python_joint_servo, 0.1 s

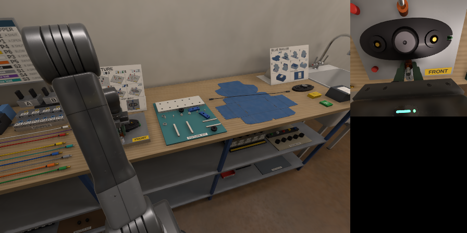R joints -3 35 91 0 54 13, 532 -36 56, 0 0 -100, -17 -98 0, 20. Torso joints 454. Camera -92 -38 627, 69 -35 -63, -45 -89 0
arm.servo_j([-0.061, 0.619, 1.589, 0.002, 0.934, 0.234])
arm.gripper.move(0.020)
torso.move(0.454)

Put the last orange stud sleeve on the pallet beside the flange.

arm.servo_j([-0.062, 0.620, 1.589, 0.002, 0.934, 0.235])
arm.gripper.move(0.030)
